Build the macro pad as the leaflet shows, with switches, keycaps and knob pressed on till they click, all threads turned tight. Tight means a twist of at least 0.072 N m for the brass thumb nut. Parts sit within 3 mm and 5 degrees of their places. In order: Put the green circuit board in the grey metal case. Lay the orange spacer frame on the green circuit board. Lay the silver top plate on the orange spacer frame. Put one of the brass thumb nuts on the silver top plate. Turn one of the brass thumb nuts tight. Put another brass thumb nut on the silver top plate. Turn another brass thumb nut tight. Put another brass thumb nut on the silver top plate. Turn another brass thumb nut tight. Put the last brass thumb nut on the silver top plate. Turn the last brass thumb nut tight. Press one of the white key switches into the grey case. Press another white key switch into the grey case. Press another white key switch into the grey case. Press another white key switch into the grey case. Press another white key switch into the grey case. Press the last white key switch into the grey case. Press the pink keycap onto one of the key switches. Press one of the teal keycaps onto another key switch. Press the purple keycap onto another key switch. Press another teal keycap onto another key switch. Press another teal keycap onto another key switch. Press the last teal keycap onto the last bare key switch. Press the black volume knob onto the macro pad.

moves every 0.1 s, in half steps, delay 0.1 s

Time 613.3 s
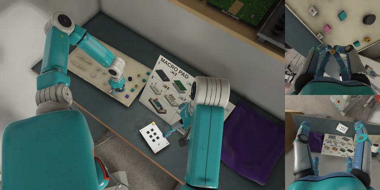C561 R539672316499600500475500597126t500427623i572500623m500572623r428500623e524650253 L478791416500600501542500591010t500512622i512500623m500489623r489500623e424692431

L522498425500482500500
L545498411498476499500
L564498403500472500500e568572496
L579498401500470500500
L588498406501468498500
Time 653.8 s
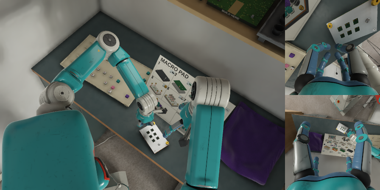C561 R539672316499600500475500597126t500427623i572500623m500572623r428500623e524650253 L510788373500600500582500443020t500517624i516500623m500484623r483500623e466706423

L401498588500428500500
L408498592500428500500e392442524
L416498599500428500500e404434512
L430498610500428500500
L449498616502428501500
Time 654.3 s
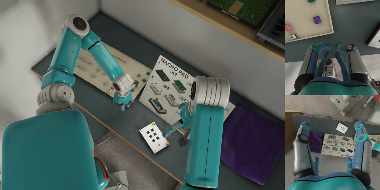C561 R539672316499600500475500597126t500427623i572500623m500572623r428500623e524650253 L483788400500600500599500514020t500517624i516500623m500484623r483500623e431689431

L476496616502432501500
L500496607500440500500
L517498587500450500500
L528498572500458500500
L535498568500458500500
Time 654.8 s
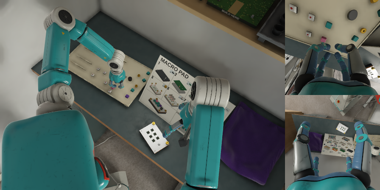C561 R539672316499600500475500597126t500427623i572500623m500572623r428500623e524650253 L479788426500600500579501561020t500517624i516500623m500484623r483500623e426685431

L547498576502450501500
L563498585502442501500
L568498576502442501500
L562498549503454499500
L555498519501466498500
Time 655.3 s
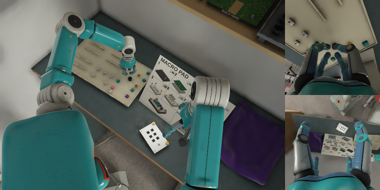C561 R539672316499600500475500597126t500427623i572500623m500572623r428500623e524650253 L494788446499600499542501591020t500517624i516500623m500484623r483500623e436693431

L549498499501472498500
L541504490502478501500
L533512489
L519516491
L508508496
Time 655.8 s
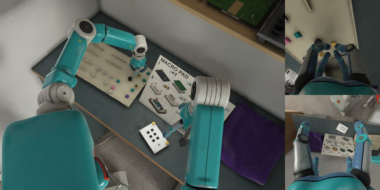C561 R539672316499600500475500597126t500427623i572500623m500572623r428500623e524650253 L506790447500600500520500598020t500517624i516500623m500484623r483500623e446700430

hold
hold
hold
hold
L498510499
L499524497
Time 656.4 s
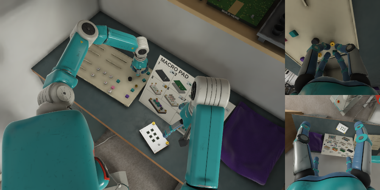C561 R539672316499600500475500597126t500427623i572500623m500572623r428500623e524650253 L507791447500600500521500598020t500517624i516500623m500484623r483500623e447701430

L499534497
L498534499
L498528499e512514495
L499520497
L501510498
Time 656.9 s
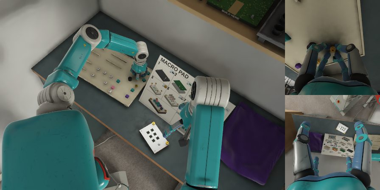C561 R539672316499600500475500597126t500427623i572500623m500572623r428500623e524650253 L507800447499600500520500598020t500517624i516500623m500484623r483500623e449705429

hold
hold
Lt500495499i497500500m500503500r504500500
Lt500494499i496500500m500504500r505500500
Lt500495500
Lt500496500i496500500m500504500r505500500
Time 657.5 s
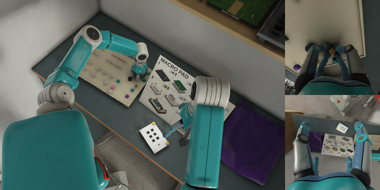C561 R539672316499600500475500597126t500427623i572500623m500572623r428500623e524650253 L507801447500600500521500598013t500513623i514500623m500486623r486500623e450706429

Lt500501500i500500501m500499500r505500500
Lt500499499i499500499m500501499r501500499
Lt500495498i493500497m500507497r505500497
Lt500491496i488500494m500512494r510500494
L498496499t500491495i486500493m500514493r513500493
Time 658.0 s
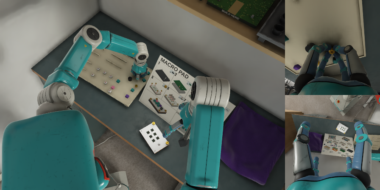C561 R539672316499600500475500597126t500427623i572500623m500572623r428500623e524650253 L507801447500600500521500598011t500511623i513500623m500487623r489500623e450706429

L498488499i487500493
L499478502
L500472500r511500494
L498474499
L498484499
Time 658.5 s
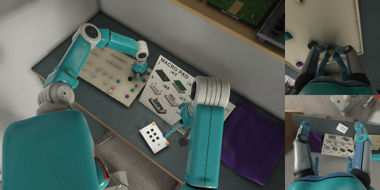C561 R539672316499600500475500597126t500427623i572500623m500572623r428500623e524650253 L507797447500600500521500598010t500511622i513500623m500487623r490500622e449704429

hold
hold
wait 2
L495482503500498500500
L486470506
L471470512500498500500
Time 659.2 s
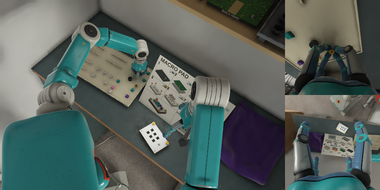C561 R539672316499600500475500597126t500427623i572500623m500572623r428500623e524650253 L507795447499600500520500598010t500511622i513500623m500487623r490500622e448702429

L458482512500496500500
L448490505
L443496488500496500500
L434498458500494500500
L426498430500494500500
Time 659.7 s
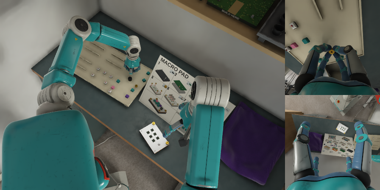C561 R539672316499600500475500597126t500427623i572500623m500572623r428500623e524650253 L496791448500600500517500599010t500511622i513500623m500487623r490500622e439696431

L432496424500494500500
L448496431498494499500
L460498433498496499500
L470498430500496500500
L483498409500494500500
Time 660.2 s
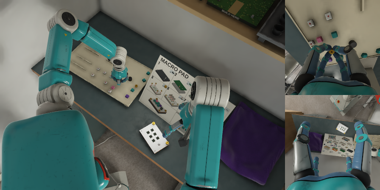C561 R539672316499600500475500597126t500427623i572500623m500572623r428500623e524650253 L481791429500600500512500599010t500511622i513500623m500487623r490500622e428688431

L499498384500492500500
L521498373500492500500
L540498374500490500500e565548502
L555498379500490500500r510500495
L566498385500490500500
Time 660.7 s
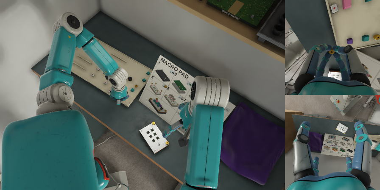C561 R539672316499600500475500597126t500427623i572500623m500572623r428500623e524650253 L483791400500600500505500600010t500511622i513500623m500487623r490500622e434694432

L572498386498490499500
L577498390499492497500
L580498393501492498500e610558451
L581498396500490500500e612550439
L582498394500490500500e606544429
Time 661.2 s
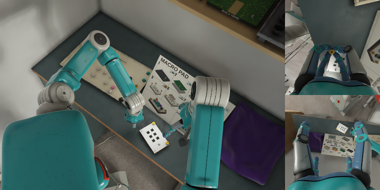C561 R539672316499600500475500597126t500427623i572500623m500572623r428500623e524650253 L503791370500600500497500600010t500511622i513500623m500487623r490500622e461712424

L579498395500492500500
L576502400501492498500
L568508410501494498500
L545516439
L523520467
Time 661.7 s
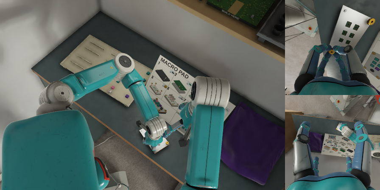C561 R539672316499600500475500597126t500427623i572500623m500572623r428500623e524650253 L525793341500600500489500599010t500511622i513500623m500487623r490500622e488723400

L506514489
hold
hold
hold
hold
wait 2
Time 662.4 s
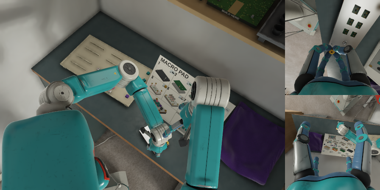C561 R539672316499600500475500597126t500427623i572500623m500572623r428500623e524650253 L527796339500600500490500599010t500511622i513500623m500487623r490500622e489725398

L497506501497498501500
L496514505
L496516505498500499500
L497514501
L498514499
L499512497
